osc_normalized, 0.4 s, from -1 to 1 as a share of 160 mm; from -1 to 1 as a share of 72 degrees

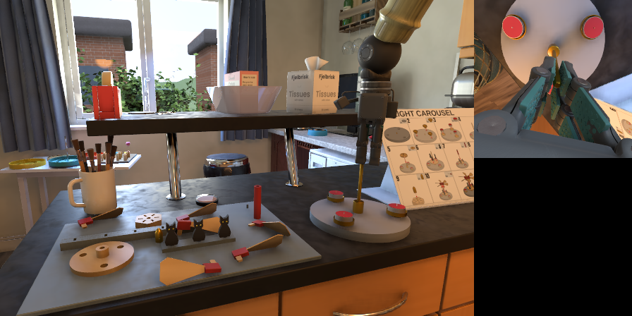R 450 -655 166, 2 -2 -100, 1 -100 2, 7. Base. Camera 390 101 311, 47 -86 -21, -88 -48 0

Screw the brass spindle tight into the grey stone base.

[0.024, 0.057, 0.004, 0.011, 0.004, -0.601, 1.00, 0.000, 0.000, 0.000]
